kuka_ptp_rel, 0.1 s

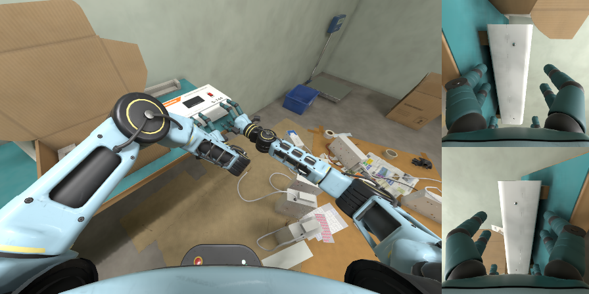R joints 43 32 -61 86 -39 -5 -89, 649 -20 67, 76 64 -5, -4 -3 -100, 89, tips 19 -53 131, 19 53 131, -19 53 132, -19 -52 132. L joints 98 -12 -138 83 47 -110 -37, 556 90 68, 77 64 -5, 4 3 100, 90, tips 19 53 131, 19 -53 131, -19 -52 131, -19 53 131. Torso joints 550. Base. Head 0 51. Camera 128 0 485, 62 0 -78, 0 -100 0

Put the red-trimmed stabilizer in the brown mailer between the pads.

R: PTP_REL {A1 1.03, A2 -1.95, A3 -0.45, A4 -2.24, A5 -0.06, A6 0.12, A7 -0.10}
R: GRIP(89.8)
L: PTP_REL {A1 0.00, A2 1.15, A3 -0.44, A4 -0.04, A5 -0.33, A6 0.82, A7 0.32}
L: GRIP(90.0)
